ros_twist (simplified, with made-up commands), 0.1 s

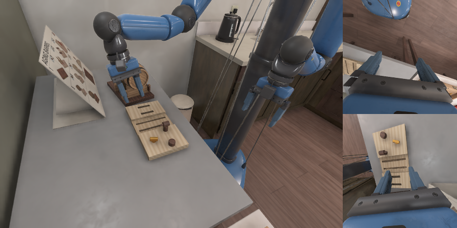R 612 -75 168, -19 25 -95, 97 -12 -22, 47. L 284 223 158, 12 0 -99, -3 100 0, 94. Base. Camera 836 402 515, -51 -59 -63, -80 59 9

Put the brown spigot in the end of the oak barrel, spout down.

right_twist: {linear: {x: -0.014, y: 0.031, z: 0.001}, angular: {x: -0.29, y: -0.35, z: 0.53}}
right_gripper: {position: 0.047}
left_twist: {linear: {x: 0.000, y: 0.000, z: 0.000}, angular: {x: 0.00, y: 0.00, z: 0.00}}
left_gripper: {position: 0.094}
cmd_vel: {linear: {x: 0.000, y: 0.000}, angular: {z: 0.00}}
